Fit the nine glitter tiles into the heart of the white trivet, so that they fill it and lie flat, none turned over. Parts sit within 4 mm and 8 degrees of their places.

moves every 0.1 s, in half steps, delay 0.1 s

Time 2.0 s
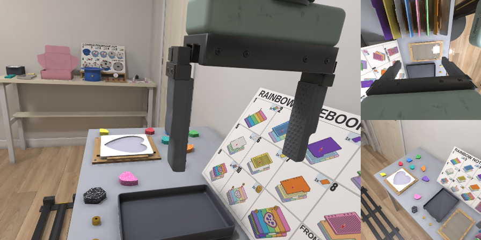C517 R517522299500600500405500470110e438437263

hold
B502500500
B507500500
B514500500
B522500500
B529500500
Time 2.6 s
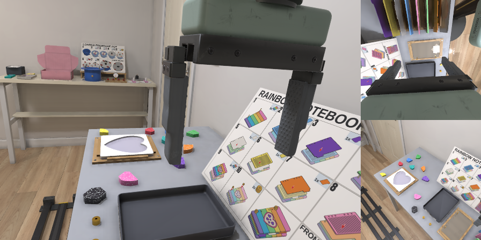C517 R515522304500600500405500470110e436437269

B536500499
B541500499
B547500500
B552500500
B557501499
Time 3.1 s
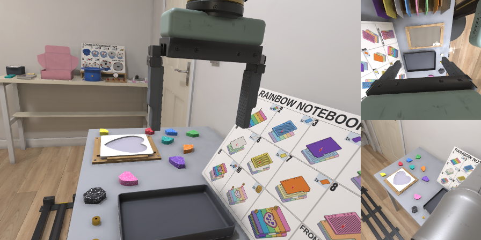C517 R508522327500600500405500470110e429437292

B560501499
B563500500
B566500500
B568500499
B570500499
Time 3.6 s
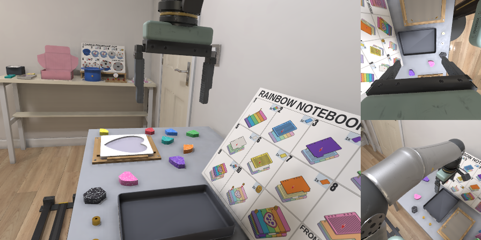C517 R498522357500600500405500470110e420437319

B570501499
B570501499
B568500499
B567500500
B564501500
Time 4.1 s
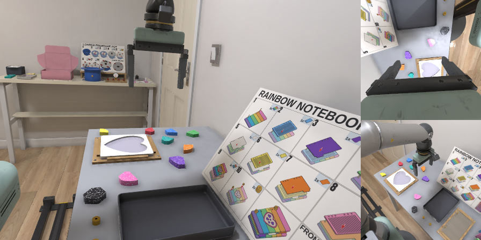C517 R485522398500600500405500470110e406437363

B561501499
B557500499
B553501500
B548501500
B542500499
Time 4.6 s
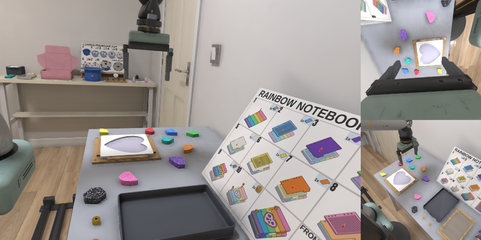C517 R475522427500600500404500470110e396437393

B536500499
B530500500
B523500500
B516501500
B509501500
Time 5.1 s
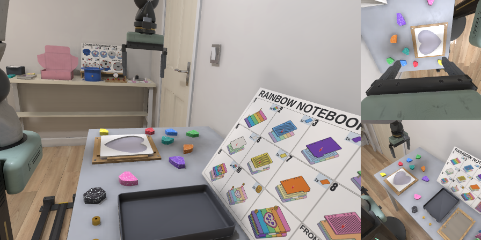C517 R471522442500600500404500471110e391437407

hold
hold
hold
hold
R493506505
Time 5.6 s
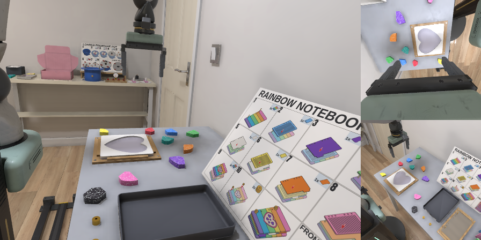C517 R471522442500600500404500471110e391437408

R483514510500500500480
R467532518
R455550525500500500477
R448562530
R446568531500500500480
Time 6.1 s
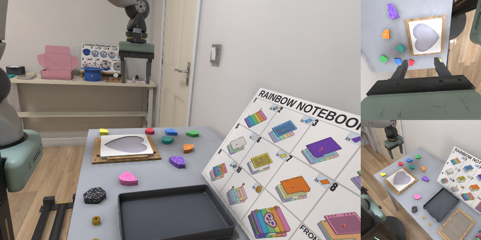C517 R461533448500600500404500471069e389437408

R443570533
R441570533
R443572533
R444574531
R443578533
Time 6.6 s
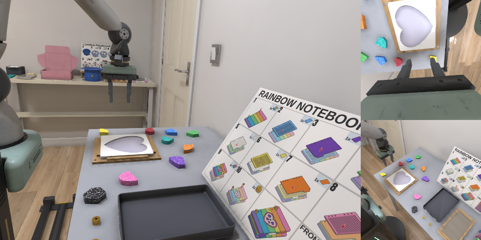C517 R445553457500600500404500471049e391437413

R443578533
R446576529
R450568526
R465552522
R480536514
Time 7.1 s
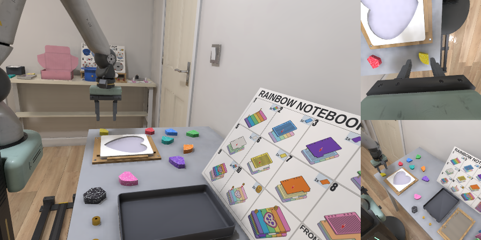C517 R431573465500600500404500471049e398441423

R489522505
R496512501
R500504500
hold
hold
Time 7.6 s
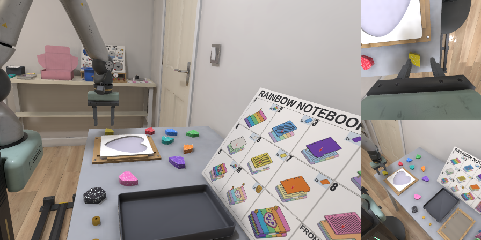C517 R430576465500600500404500471049e400442425

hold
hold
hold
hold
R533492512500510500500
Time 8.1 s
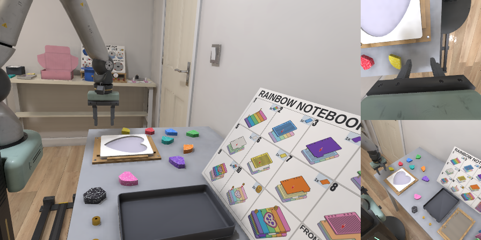C517 R430576465500600500404500471049e400442425

R566488522500522500500
R577500526500526500500e544520516
R571510525500524500500
R544508516500514500500
hold
